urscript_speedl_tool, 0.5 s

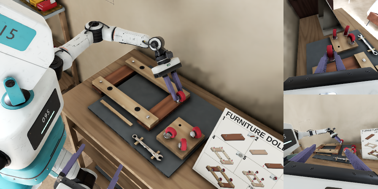R -127 821 489, 36 7 93, 88 29 -37, 128. L 176 955 896, 40 72 -56, -82 0 -58, 28. Base. Camera 1076, 1 73 69, 100 -1 0

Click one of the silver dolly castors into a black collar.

speedl(in_tool([0.000, 0.000, 0.000, 0.00, 0.00, 0.00]), a=5) # right
rq_move(0) # right
speedl(in_tool([-0.096, -0.089, -0.106, 0.20, 0.04, -0.20]), a=5) # left
rq_move(254) # left
set_base([0.000, 0.000, 0.000])
